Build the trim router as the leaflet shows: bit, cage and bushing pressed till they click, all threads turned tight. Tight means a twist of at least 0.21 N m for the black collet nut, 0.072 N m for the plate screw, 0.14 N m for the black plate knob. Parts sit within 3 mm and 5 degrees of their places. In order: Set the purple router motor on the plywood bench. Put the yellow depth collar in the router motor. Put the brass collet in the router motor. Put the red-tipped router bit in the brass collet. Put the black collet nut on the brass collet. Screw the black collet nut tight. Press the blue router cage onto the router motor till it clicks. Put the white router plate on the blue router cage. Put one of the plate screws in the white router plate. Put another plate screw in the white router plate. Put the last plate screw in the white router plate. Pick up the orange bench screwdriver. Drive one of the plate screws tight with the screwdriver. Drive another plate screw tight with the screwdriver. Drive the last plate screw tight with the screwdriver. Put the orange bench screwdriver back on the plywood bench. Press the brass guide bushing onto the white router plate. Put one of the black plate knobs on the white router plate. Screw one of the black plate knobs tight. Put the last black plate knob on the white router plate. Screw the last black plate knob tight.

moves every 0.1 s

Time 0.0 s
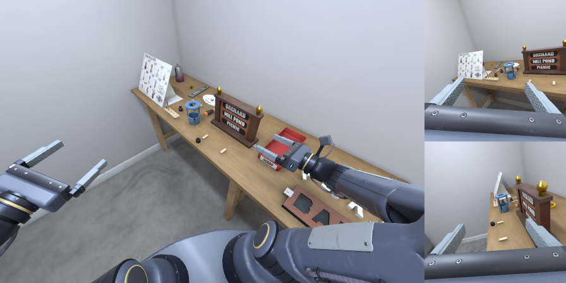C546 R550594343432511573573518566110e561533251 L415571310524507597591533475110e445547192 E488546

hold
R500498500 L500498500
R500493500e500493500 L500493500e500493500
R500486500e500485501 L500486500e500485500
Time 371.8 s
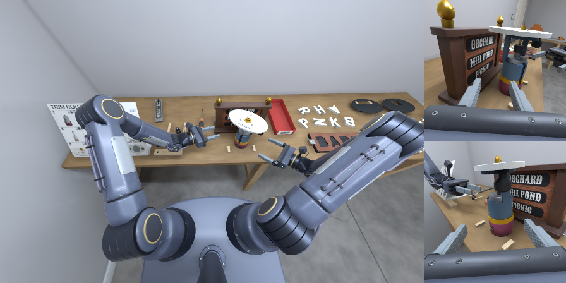C556 R565656346424514563564500577104e607568301 L503651368588519544546497411044e421573322 E497556

R476514513504518504500 L447492503496486508500
R471507522504517504500e502525518 L447492503496486507500
R469504526504516504500 L447493504496486507500
R471502525503514503500 L445495505495485507500
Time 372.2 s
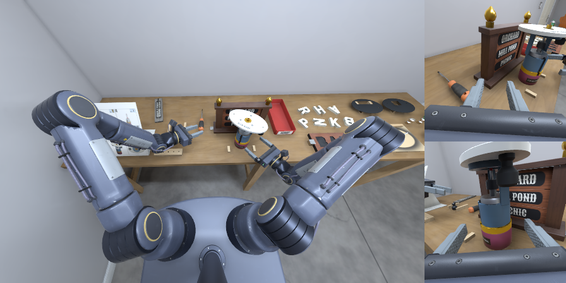C556 R553659356440505580580500560104e609579308 L481649370574531560563498423041e414561310 E497556

R479501518502511502500 L448498505495485507500
R488500510502507501500 L450504507495485507500
L453511511494485507500
L458521515493485506500
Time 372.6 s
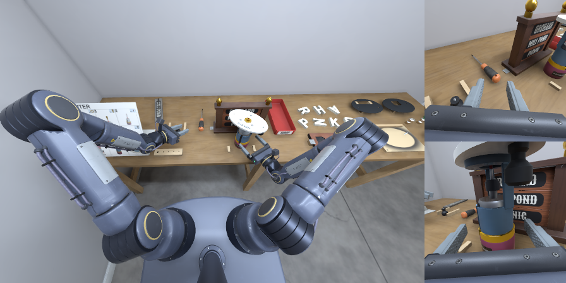C556 R549660360447503585585500553104e608585312 L460652374556543571579499438041e411555303 E497556

L463528518493485506500
L468534520493485505500
L472535520494487505500
L478530516495489504500
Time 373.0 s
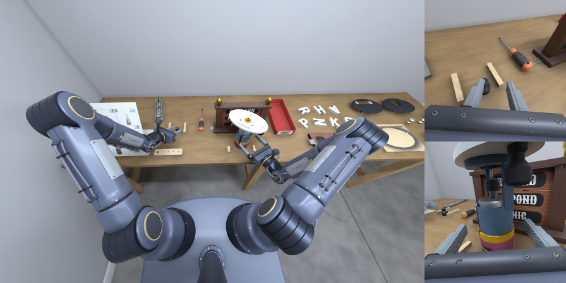C556 R549660360447503585585500553104e608585312 L447666382538553575589500455041e413561309 E497556

L484520511497492502500
L491510505498495501500
L497503501
hold
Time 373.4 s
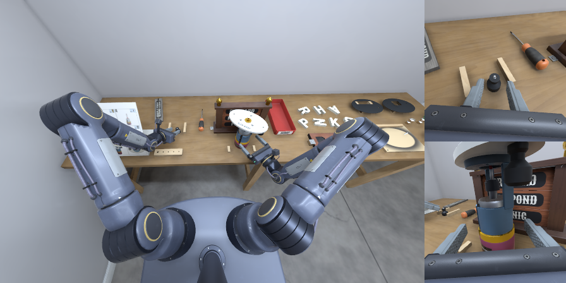C556 R549660360447503585585500553104e608585312 L444670385533556576592500461041e414564313 E497556

hold
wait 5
L501505502
L502511505
L503515507
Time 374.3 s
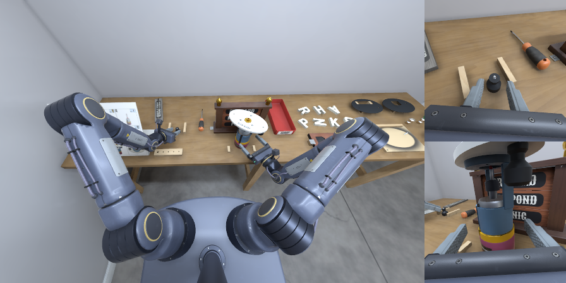C556 R549660360447503585585500553104e608585312 L444672386533556576592500461041e415566315 E497556

L502515507
L502514507
L502512506
L501507503
